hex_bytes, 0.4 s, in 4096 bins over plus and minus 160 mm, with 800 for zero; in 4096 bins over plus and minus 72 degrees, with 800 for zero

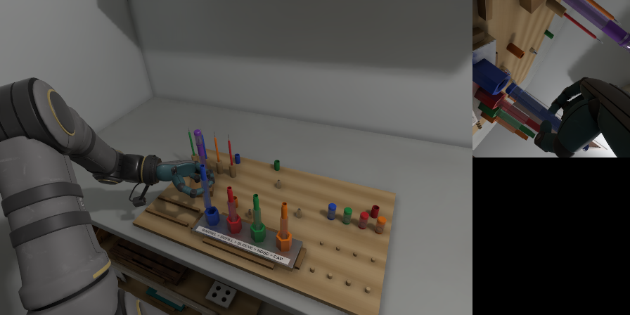R -96 423 473, 75 22 -62, 64 -2 77, 5, tips 15 26 90, 16 49 91, 5 38 53. Base. Camera 1354, -5 59 81, 100 9 0

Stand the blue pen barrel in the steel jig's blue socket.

82980181F84C7B980DFFF800800800800800800800800800800800800
